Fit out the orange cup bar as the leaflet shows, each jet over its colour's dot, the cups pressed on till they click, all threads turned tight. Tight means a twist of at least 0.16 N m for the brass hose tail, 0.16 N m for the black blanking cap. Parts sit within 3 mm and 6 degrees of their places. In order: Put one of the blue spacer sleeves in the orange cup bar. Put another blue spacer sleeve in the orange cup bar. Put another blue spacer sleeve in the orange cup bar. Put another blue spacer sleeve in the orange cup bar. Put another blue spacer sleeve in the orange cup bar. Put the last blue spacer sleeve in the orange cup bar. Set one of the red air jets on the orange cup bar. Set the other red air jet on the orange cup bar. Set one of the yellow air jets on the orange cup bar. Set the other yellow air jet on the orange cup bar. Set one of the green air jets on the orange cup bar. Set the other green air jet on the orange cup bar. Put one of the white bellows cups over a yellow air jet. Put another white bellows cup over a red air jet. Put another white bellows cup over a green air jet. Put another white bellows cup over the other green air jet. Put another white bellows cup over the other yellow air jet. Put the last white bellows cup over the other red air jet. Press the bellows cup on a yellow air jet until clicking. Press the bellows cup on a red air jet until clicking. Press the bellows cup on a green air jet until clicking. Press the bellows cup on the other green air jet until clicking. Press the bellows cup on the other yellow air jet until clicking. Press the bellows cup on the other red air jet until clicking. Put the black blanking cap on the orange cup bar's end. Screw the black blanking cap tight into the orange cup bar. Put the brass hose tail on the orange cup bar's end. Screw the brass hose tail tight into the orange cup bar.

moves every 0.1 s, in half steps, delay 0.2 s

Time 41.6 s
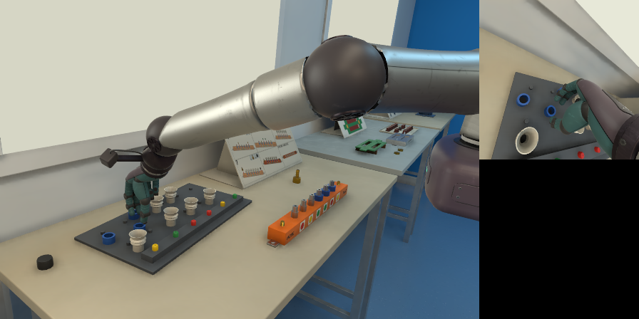C517 R450591429500600500440500580034t515522624i524571625m506571626r490540566l479540560e535505360

R503510500
R503522500
R504536502
R504538502t500504500i500495500m500494500
R504530502
R503516500t500504500i500495500m500494500
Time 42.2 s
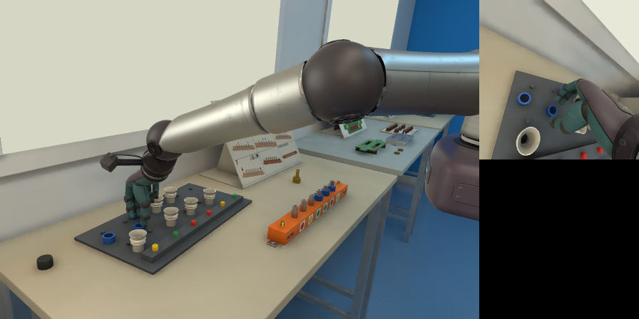C517 R449594429500600500440500580034t515522624i524571625m506571626r490540566l479540560e534507360

R503506500t500504500i500495500m500494500
Ri500495500m500494500
Rt500499500i500495500m500494499
Rt500503499i499498499m500498498
Rt501510498i499497499m500497498r500500498l500500498
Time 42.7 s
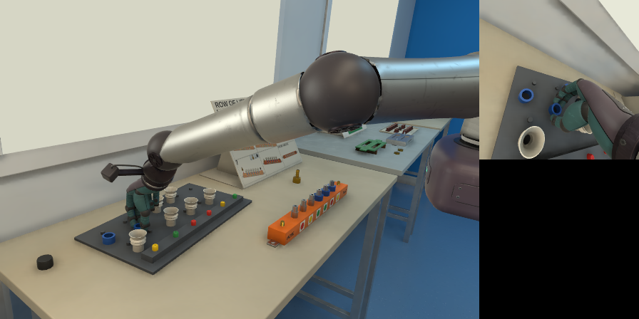C517 R450598429500600500440500580021t515527624i524564626m506563626r490540566l479540560e534510361

Rt502516496i499496498m500496498r500500497
R503488500i499495498m500494498l500500497
R501470502t501515496i499493498m500493497r500500497e500486497
R512446503t501514496r500500497l501500498e503464488
R531422512l501501498e507436482
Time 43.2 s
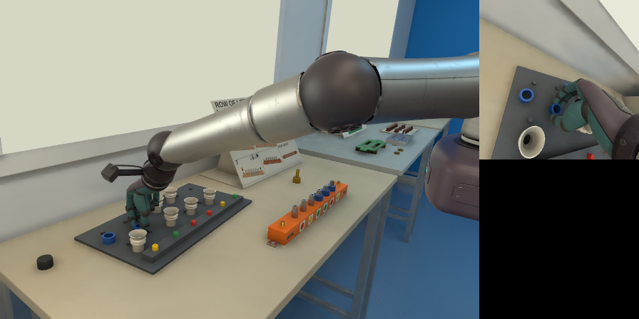C517 R450598429500600500440500580019t515528624i524564625m506562625r490540564l479540557e534510361

R563422521r500500497l501501498e510414480
R594442533e515400484
R619468542r499500497l500500498e514396499
R633486547e512388523
R633492547r500501498l500500498e512380551
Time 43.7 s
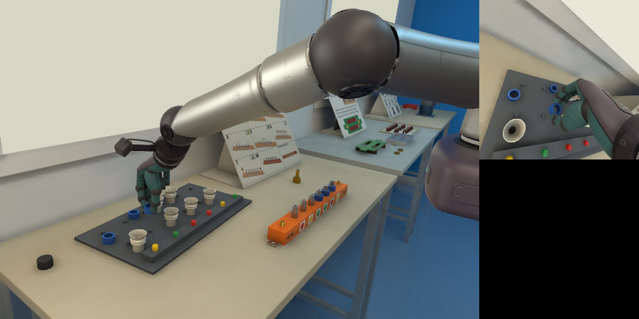C517 R457585432499600500440499580019t516529624i524563625m507562625r491540560l479541554e536496358

R628494543e512370588
R622498542
R611498538500500497500t500514496r499501499l500501499
R602494535
R596492529
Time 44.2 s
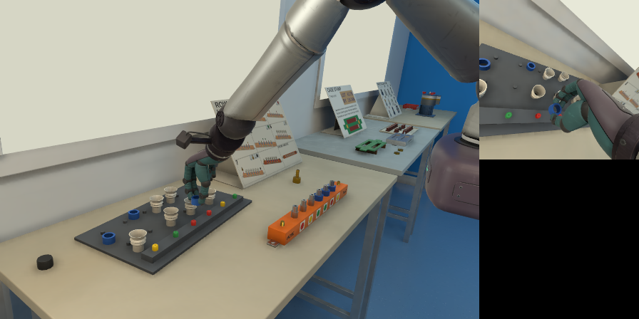C517 R486584443499600500441500581019t515529624i524563625m507562625r491541557l479541552e540461382

R605490532r500501499
R619490537
R629492545498498501500
R635494545
R635494545
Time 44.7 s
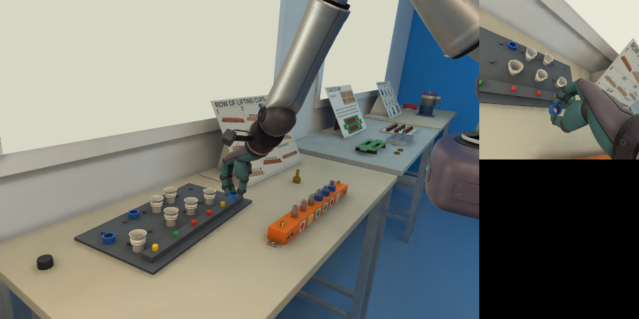C517 R506582450501600501441500581019t515529624i524563625m507562625r490542556l478542551e550449408

R635494545
R635492545
R635494545
R628496543
R615500540
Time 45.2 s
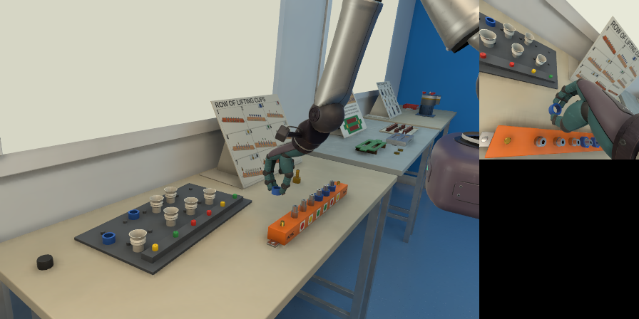C517 R533581459500600500440500580019t515529624i524563625m507562625r490542556l478542551e566443430

R584508528
R553514516
R526514506
hold
hold
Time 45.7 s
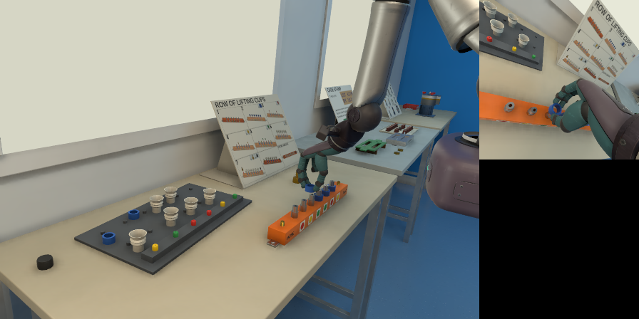C517 R555582467500600500440500580019t515529624i524563625m507562625r490542556l478542551e580443444

R502500499
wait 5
R502500499
hold
hold
hold
R502502499
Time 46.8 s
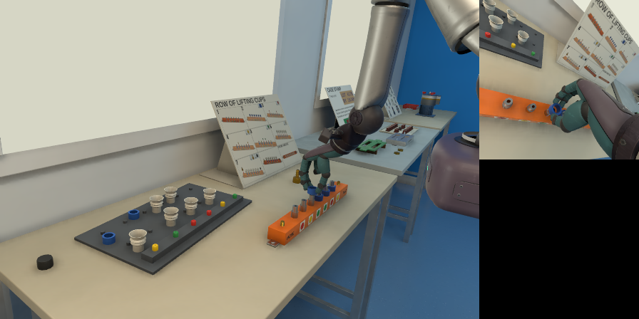C517 R556583467500600500440500580019t515529624i524563625m507562625r490542556l478542551e580444445

R502504499
R502508499
R502510499
R502512499t502514497m499493498r500501500
R502512499
R503514500
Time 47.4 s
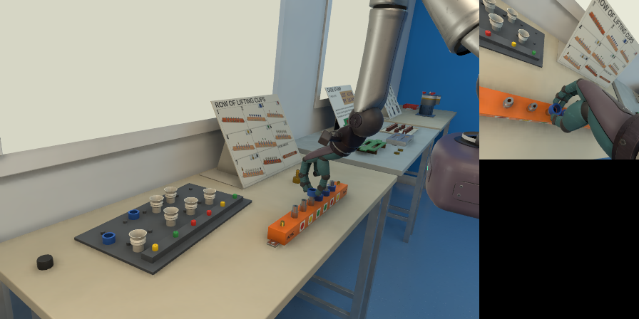C517 R556584467500600500440500580019t515529624i524563625m507562625r490542556l478542551e579445446

R503514500
R503514500
R502514499
R502514499
R502514499
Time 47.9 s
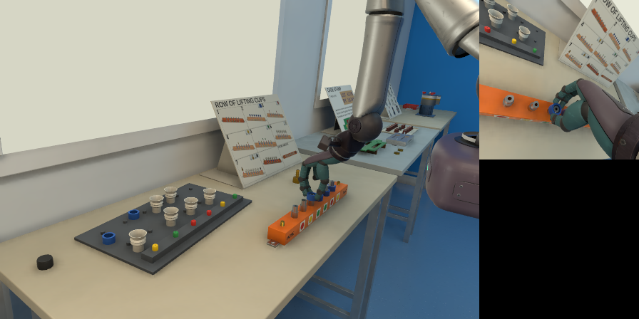C517 R556587467500600500440500580019t516529624i524563625m506562626r490543556l478542551e578448448

R502514499
R502514499
R502512499
R502508499
hold
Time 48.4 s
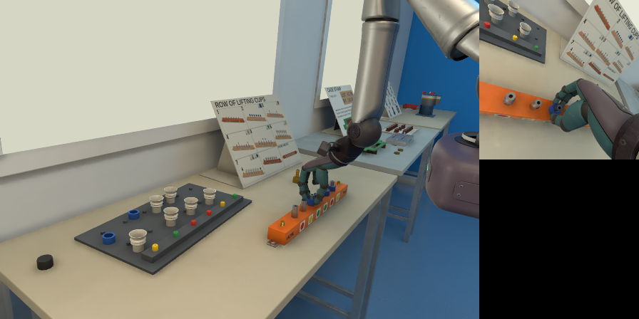C517 R556591467500600500440500580019t516529624i524563625m506562626r490543556l478542551e577451450

Rt500514496
hold
hold
Rt500510497i499495498m500495498
Rt500503500i500499500m500499500
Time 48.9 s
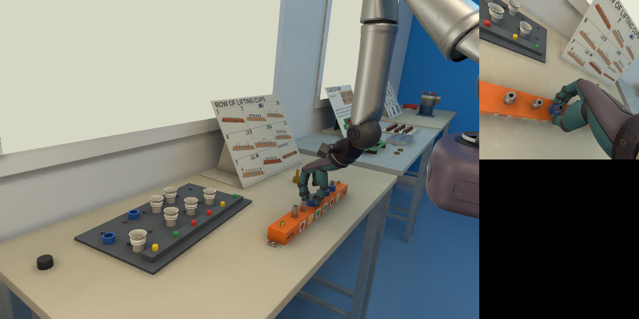C517 R556591467500600500440500580019t515529624i524563625m506562626r490543556l478542551e576452451

R500498500500498500500t500499500i500501500m500501500
R500494500t500497500i500504500m500503500
R500478500t500495500i500505500m500506500
R493460498500498500500t500494500i500507500m500510499r500500503l500499504
R471438494500496500500t500497500i500504500m500507499r500498506l500499503
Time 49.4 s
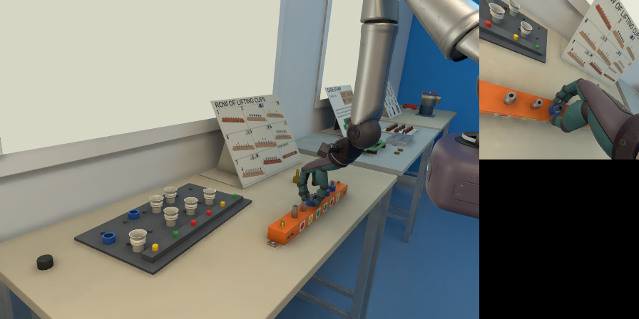C517 R556591467500600500439500580024t515526625i524566625m506564626r490543556l478542551e576452451

R441428486m500503500r500499504l501498506
R407442481500494500500t500501500r500498505
R381464476r500499504l500500503
R367488473500494500500r500498503l500500502
R361498472500494500500r500500502l500500502
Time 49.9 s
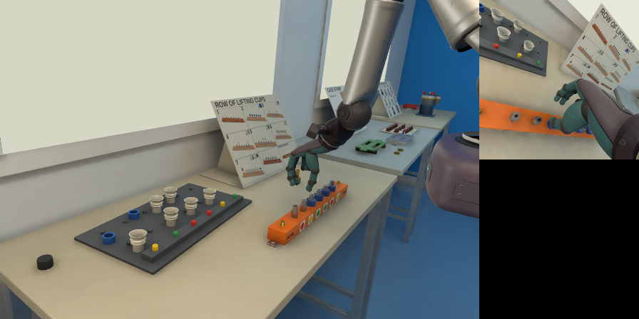C517 R545580465500600500437500578034t515522625i524571625m506572626r490541563l479539557e577442440

R361504472501494502500
R361506472501494502500r500500501
R361506472501494502500
R362506474500494500500
R362506474500494500500
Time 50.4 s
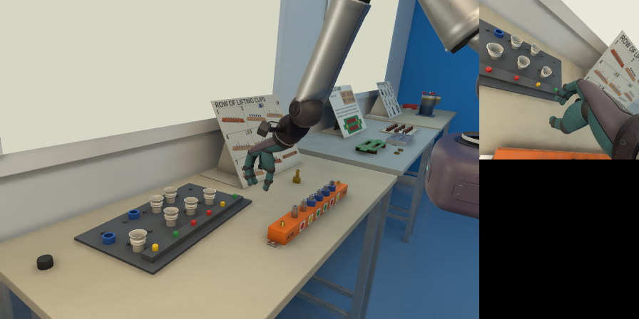C517 R516580460500600500434500575033t515523625i524571625m506571626r490540566l479539560e561444425

R362506474500494500500
R362506474501494502500
R362504474501494502500
R361504475501494502500
R360504474501494502500
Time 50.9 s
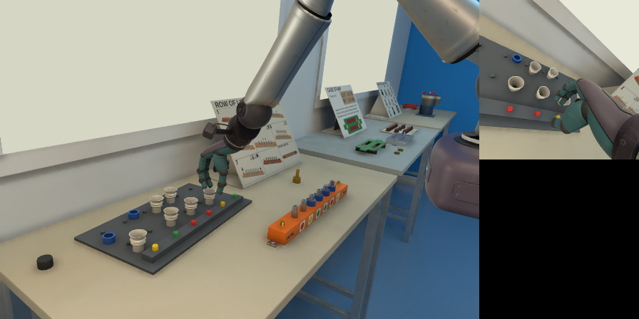C517 R486582455501600500431501573033t515523625i524571625m506571626r490540566l479539560e544455404

R360504474501494502500
R364506473501494502500
R371508475501494502500
R382510477
R411514480498496501500
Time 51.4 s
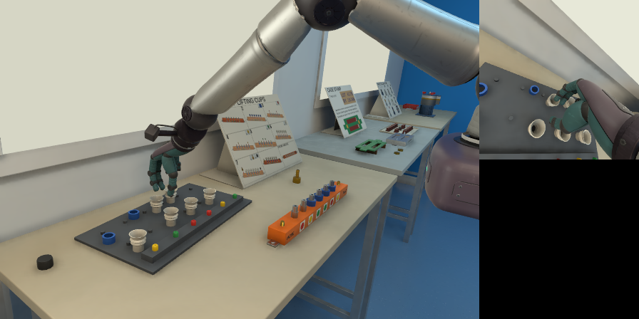C517 R457583449501600500428500570033t515523625i524571625m506571626r490540566l479539560e533478384

R443518487
hold
R492506499
R500500500501500502500
hold
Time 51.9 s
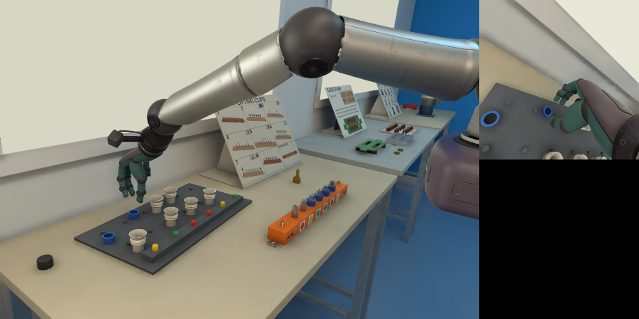C517 R441586446501600499427501568033t515523625i524571625m506571626r490540566l479539560e529495384

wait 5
R504496502
hold
hold
hold
R504516502
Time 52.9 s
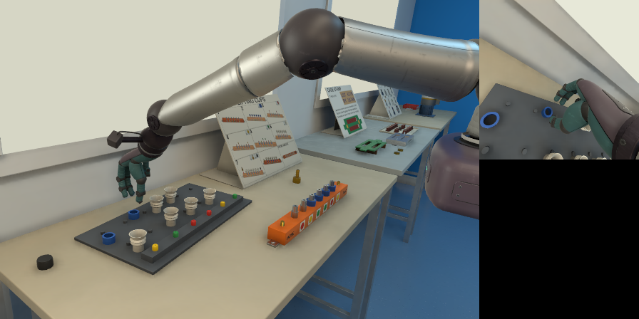C517 R441586446500600500427500568033t515523625i524571625m506571626r490540566l479539560e529495384

R504536502
R504558502
R501562502t500506500i500495500m501494500
R503550500
R503528500i500495500m500494500
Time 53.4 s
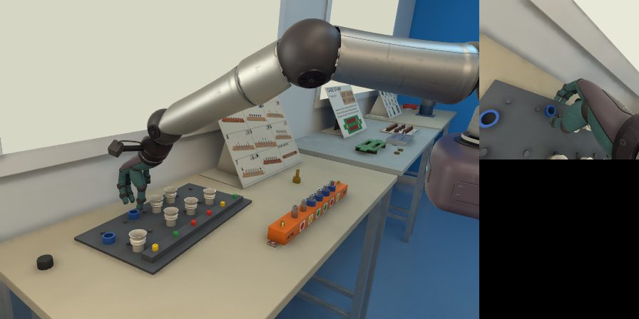C517 R441593446501600500427500568033t515523625i524571625m506571626r490540566l479539560e529498385

Rt500505500i499495500m500494500
Rt500502500i499495500m500494500
Rt500502499i499499500m500498499
Rt501508498i500497499m500497498r500500499l500500499
Rt501515496i499496498m499495497r500500497l500500497
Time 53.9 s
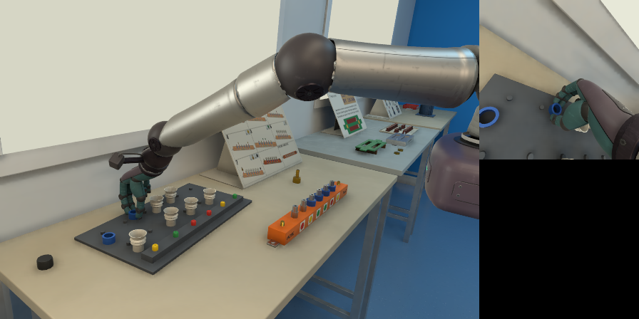C517 R441598446500600500427500568021t515527625i524564626m507563626r490540566l479539560e528503386

Rt501516495i499494498l501500497
R503490500i499493498m500493497r500500497
R504472499r500500497l501501498
R517450503t501514496i499492498l500500498e502460486
R540428503500502500500r500500497l500500498
R570426508r500500497l500500498
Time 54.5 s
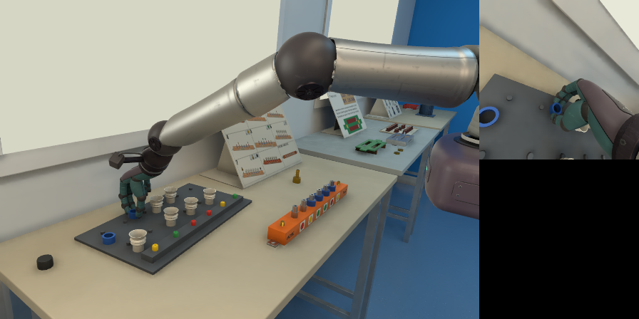C517 R441597446500600500427500568019t515530624i524564625m506563625r490540562l479540556e528502386

R600438511500504500500
R621462513500504500500r500501498l500501498
R634480514500504500500
R638490513500504500500
R638492513499504498500r499501499l500501499
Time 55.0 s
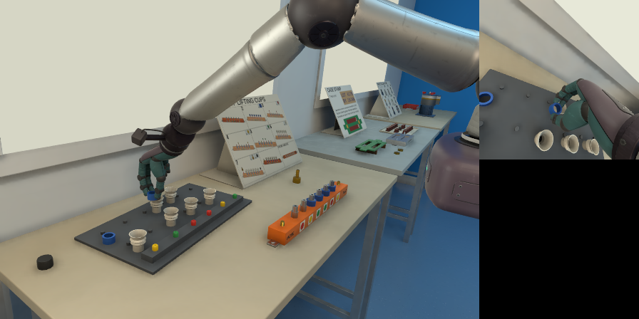C517 R458584448500600500428500570019t515530624i524564625m507563625r490540558l479540553e533476384

R638494513499504498500
R637494511499504498500
R637492511r500501499
R637492511500504500500
R637492511
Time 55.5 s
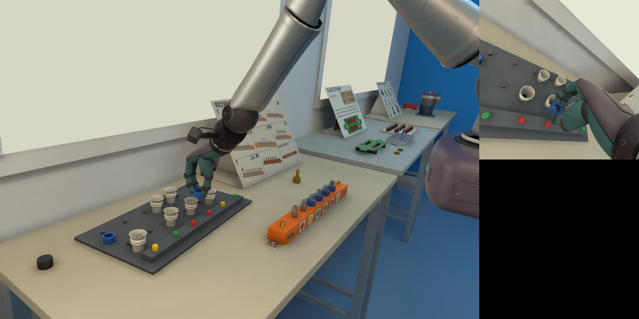C517 R484583451500600500430500572019t515530624i524564625m507563625r490541557l478542552e542458400

R635492513500504500500
R635492513
R635492513499504498500
R635494513
R635494513500504500500
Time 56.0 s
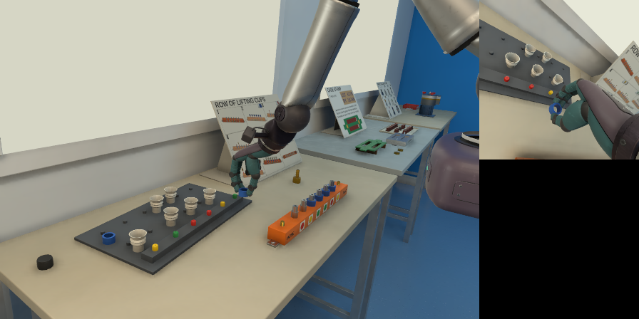C517 R512581454500600501432499573019t515530624i524564625m507563625r490542556l478542551e556446420

R631496513500504500500
R624498511
R601504510
R571512505498502501500
R538516502
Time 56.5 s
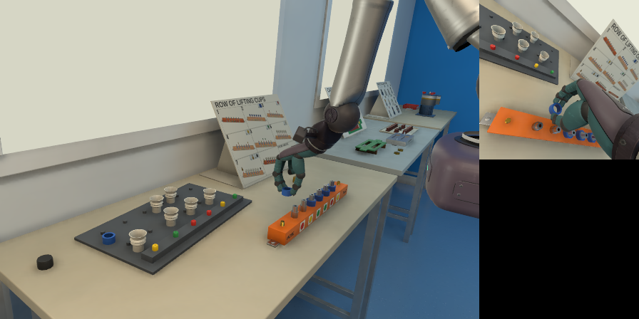C517 R539580457500600501434500575019t515530624i524564625m507563625r490542556l478542551e570442433

R517512500
hold
hold
hold
hold
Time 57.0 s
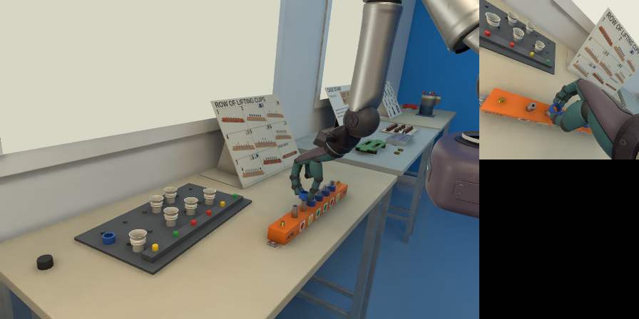C517 R548583457500600500435500576019t515530624i524564625m507563625r490542556l478542551e573444440

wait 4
R502500499
hold
hold
R502500499
R503500498
R502502496
R502504496
R503506498
R502510499
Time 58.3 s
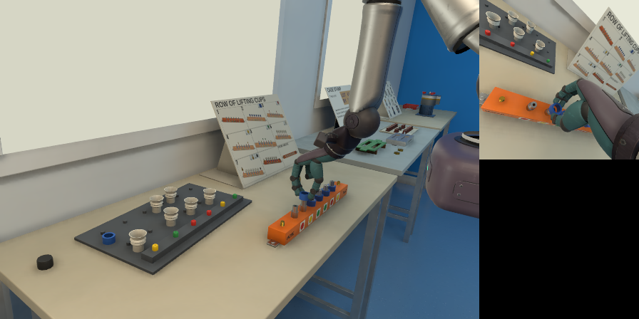C517 R549583457500600500435500576019t515530624i524564625m507563625r490542556l478542551e573444440

R503512500
R503514500
R502514499
R502514499
R502512499
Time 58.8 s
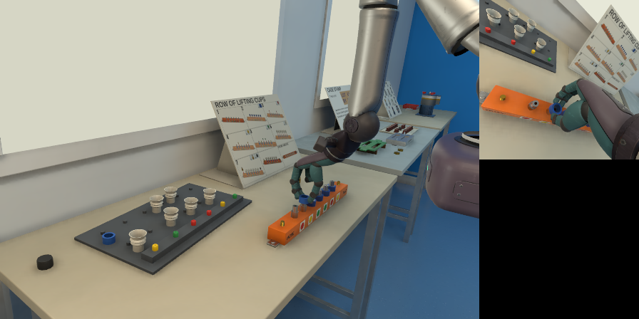C517 R549586457500600500435500576019t515530624i524564625m507563625r490542556l478542551e572446441

R502514499
R503514500
R503514500
R503518500
R503518500
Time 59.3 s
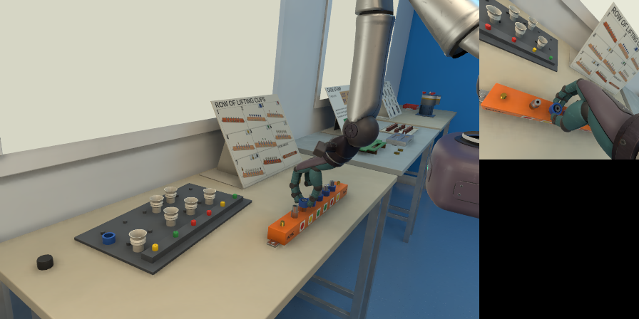C517 R549588457499600500435500576019t515529624i524564625m507563625r490542556l478542551e570449443

R502514499
hold
hold
Rt503514497m499493498r500501499l500500499
hold
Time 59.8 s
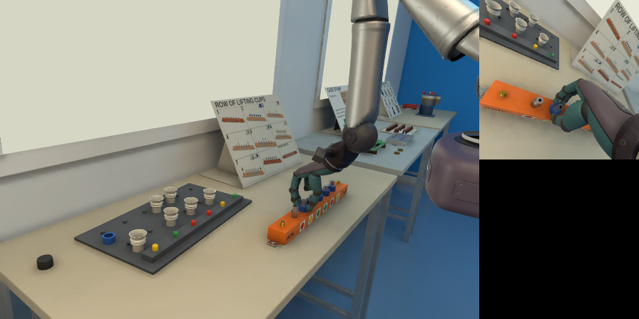C517 R549591457500600500435500576019t514530624i524564625m507563625r490542556l478542551e568453445

hold
Rt501507498i499496499m500497499
R502500499500498500500t499500500i500499500m501500500r500499500l500500501
R502498499t499498500i500502500m501502500
R502494499t500496500i500504500m500504500
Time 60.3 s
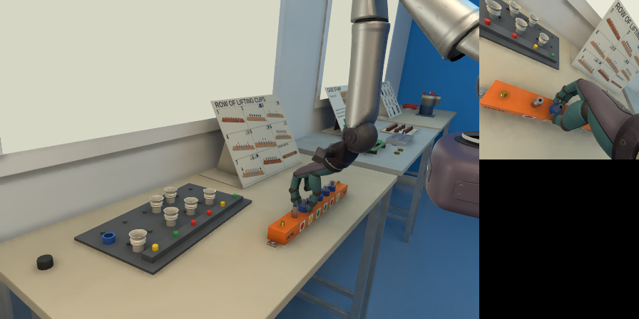C517 R549591457500600500435500576020t515529624i524565626m506563626r490543555l478542551e568453445

R499478498500498500500t500494499i500506499m500507499r500499502l500500501
R489462495i500505500r500499504l501498505
R462450485500496500500t500497500i500503500r500499507l501499504
R428450473m500501500r500499506l501497504
R396464462500496500500l501499503
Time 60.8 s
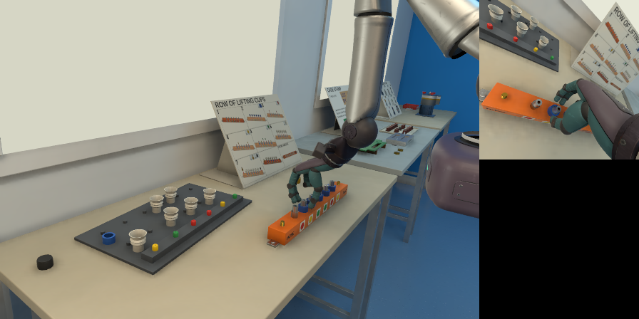C517 R548588457500600500434500575033t514523624i524571625m506571625r490541559l478540554e569450443

R377482453500494500500r500500502l501499503
R367498451500494500500r500500502
R367504451500494500500r500500502l500500502
R367506451500494500500
R367506451
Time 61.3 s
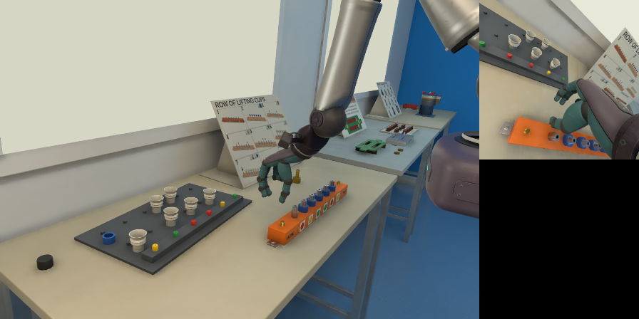C517 R525583448500600500431500572034t514522624i524571625m506571625r490540565l479539559e562444427

R367506451501494502500
R367506451501494502500
R369506452
R370508454500496500500
R373508454500494500500
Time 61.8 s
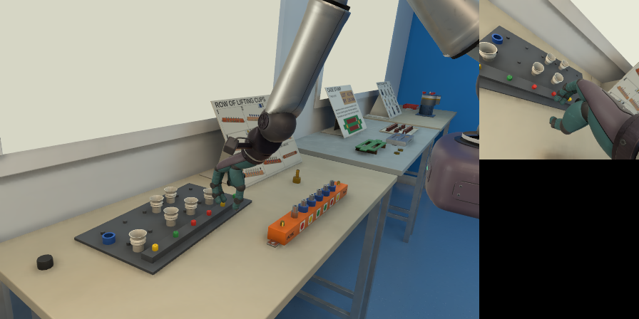C517 R497585438500600500428500570034t514522624i524571625m506571625r490540566l479539560e549450407

R373506454
R370502451500494503500
R367498446501492504500
R366498449
R369504452501494502500
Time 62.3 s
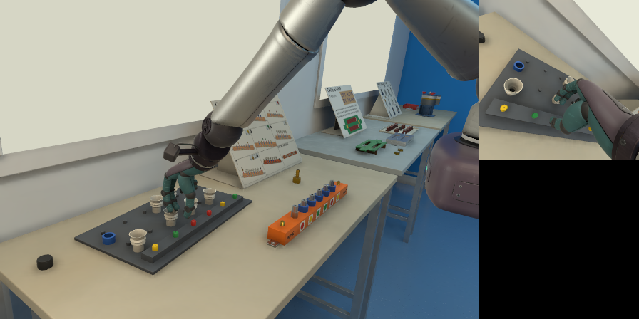C517 R469587429501600499426501567034t514522624i524571625m506571625r490540566l479539560e538471371

R375508455
R384510456503494500500
R411514466
R441518476
R472516488
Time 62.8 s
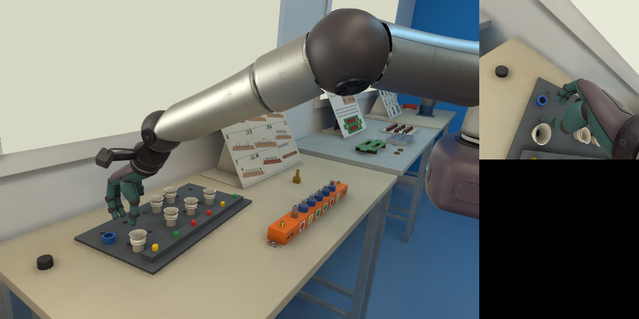C517 R442588419501600500423500564034t514522624i524571625m506571625r490540566l479539560e535498361

hold
R500500500498500501500
R501498502
hold
hold
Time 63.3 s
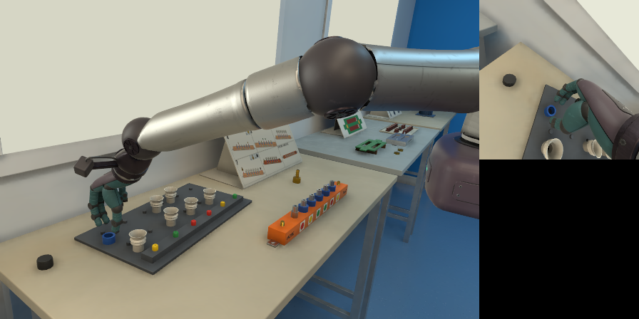C517 R437591416500600500423500563034t514522624i524571625m506571625r490540566l479539560e533506364

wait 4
R504496502
hold
hold
R503496500
hold
hold
R503510500
R503522500
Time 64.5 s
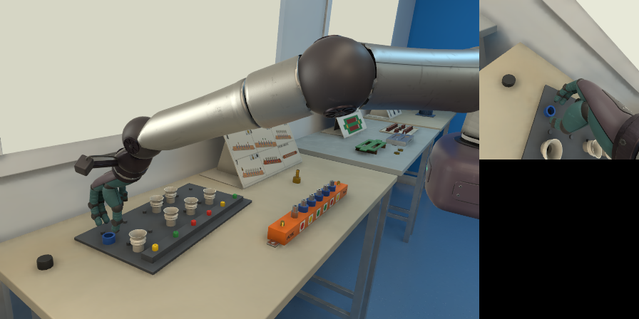C517 R437591417500600500423500563034t514522624i524571625m506571625r490540566l479539560e533505364

R504536499
R504538499t501505500i500495500m500495500
R502530499
Rt501505500i500495500m500495500
R503506500t500504500i500495500m500495500
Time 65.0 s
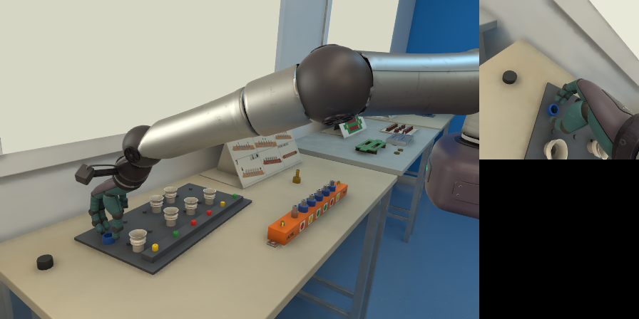C517 R437596416500600500423500563032t514523624i524570625m506570625r490540566l479539560e533508365

Rt500504500i500495500m500495500
Rt500499500i500495500m500495500
Rt500504499i499499499m500499499
Rt501510497i499497498m500497498r500500498l500501498
Rt502517495i499495498m500496497r500500497l501500497
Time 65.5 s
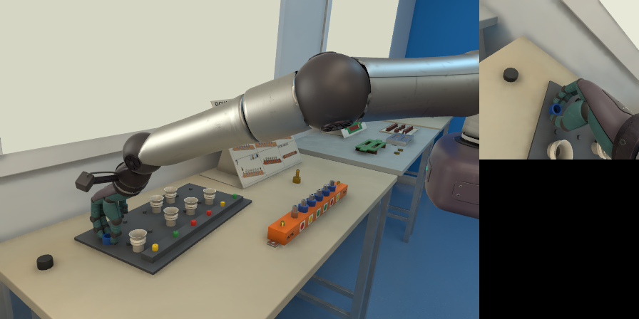C517 R436598416500600500423500563021t515527625i524564626m506563626r490540566l479539560e533510365

R504490502m500495498l501501497
R507474502t501514497i499493499m499494498r500500497l501501497
R523454508t501512497i498492498r500500497e505466479
R551442515500504500500l500500498
R581444523r500500497l500500498
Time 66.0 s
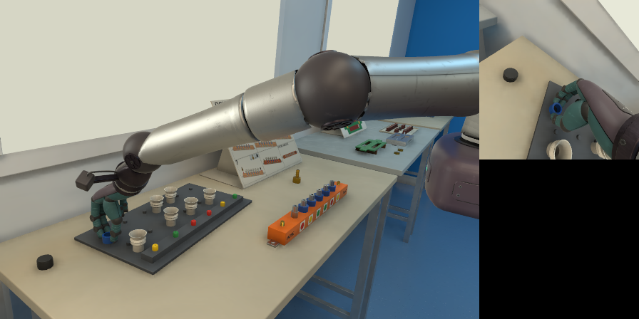C517 R437597417500600500423500563019t515530624i524564625m506564625r490540562l479540556e533509365

R607456531500506500500
R622470535500506500500i499493498r500501497l500501498
R630482536500506500500
R633488537500506500500
R634490538499506498500r499501499l500501498
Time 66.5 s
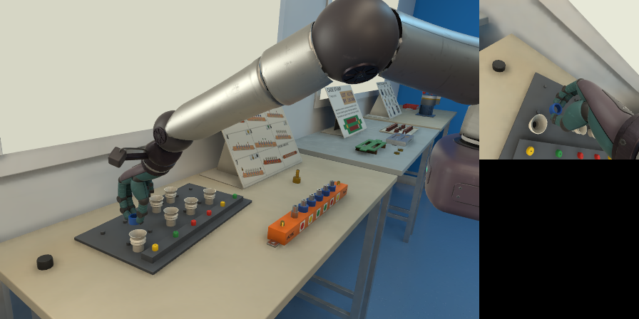C517 R452587421500600500425500566019t515530624i523564626m505564625r491540558l479540553e536491359

R635492540500506497500
R635490540500506497500
R633488537500506497500r500501499
R631486533500504500500
R628486530500504500500
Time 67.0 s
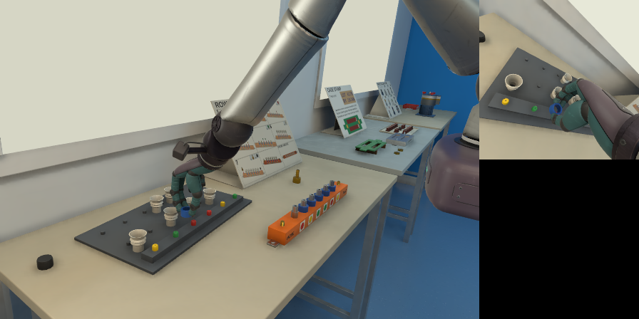C517 R480585430500600500428500569019t515530624i523564626m505564625r490542557l478542551e541462379

R630486532500504500500
R628486533500506500500
R630488536
R629490537498506501500
R631490538498506501500
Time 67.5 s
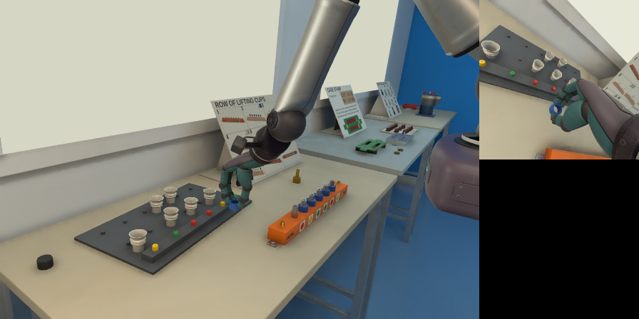C517 R507583437500600501431500572019t515530624i523564626m505564625r490542556l478542550e552447407

R626492537500506500500
R619494534499506498500
R596502527
R567510518
R539512509
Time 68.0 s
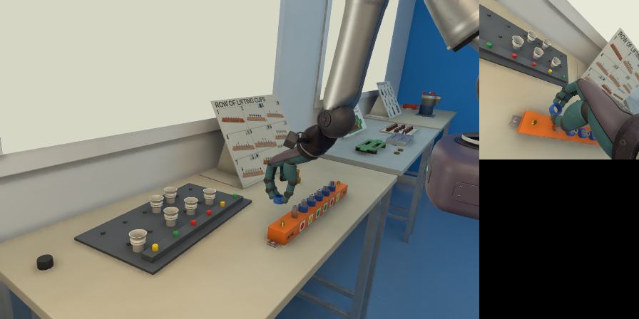C517 R533581445500600501434499575019t515530624i523564626m505564625r490542556l478542550e563442423

Rt500513497r500501500
hold
R503500500
R503500500
hold
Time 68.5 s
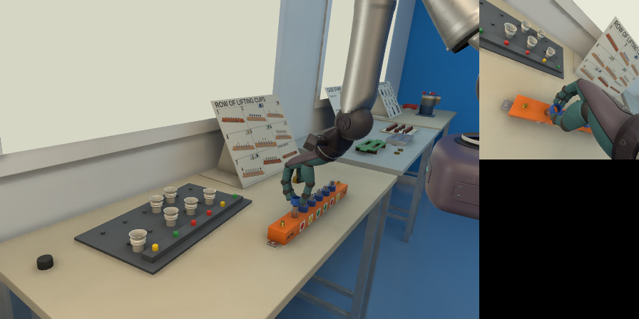C517 R541582447500600500434500575019t514530624i523564625m505564625r490543556l478542550e565443429

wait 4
R500500500
hold
hold
R503500500
hold
hold
hold
R502500499
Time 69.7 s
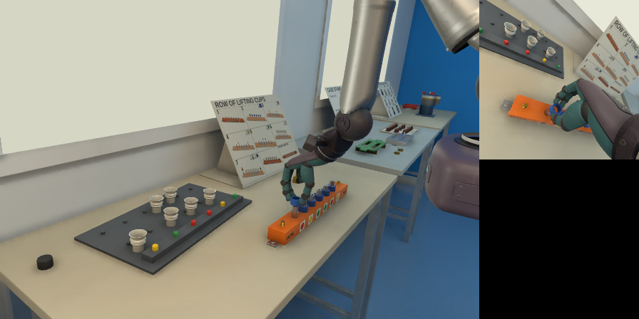C517 R541583447500600500434500575019t514530624i523564625m505564625r490543556l478542550e565443429

R502500496
R502502496
R502504496t502513496
R503506498
R502510499
R503512500
R503514500
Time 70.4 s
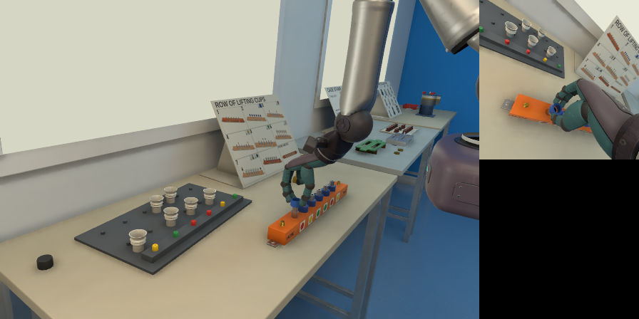C517 R541584447501600500434500576019t514530624i523564625m505564625r490543556l478542550e564444429

R503514500
R503514500
R503514500
R502512499
R502514499
